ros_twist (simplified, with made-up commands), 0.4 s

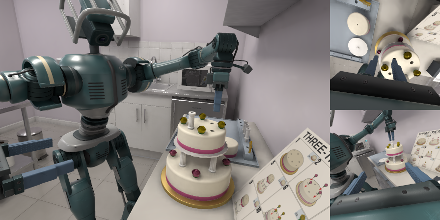R 394 -318 238, 8 99 -9, 100 -8 0, 110. L 517 163 263, 1 -1 -100, 42 -91 1, 38. Base. Camera 757 -429 438, -59 75 -30, 77 63 4

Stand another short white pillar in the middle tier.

right_twist: {linear: {x: 0.000, y: 0.000, z: 0.000}, angular: {x: 0.00, y: 0.00, z: 0.00}}
right_gripper: {position: 0.110}
left_twist: {linear: {x: 0.039, y: 0.205, z: -0.075}, angular: {x: 0.00, y: -0.01, z: -0.05}}
left_gripper: {position: 0.038}
cmd_vel: {linear: {x: 0.000, y: 0.000}, angular: {z: 0.000}}
